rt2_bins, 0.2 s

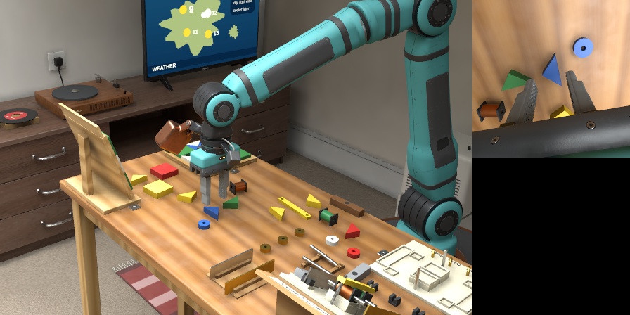R 710 -119 50, 0 0 -100, 99 16 0, 40. Base. Camera 1343 897 702, -51 -75 -42, -83 55 3

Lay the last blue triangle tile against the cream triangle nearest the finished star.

0 127 128 119 128 128 128 162 128 128 128
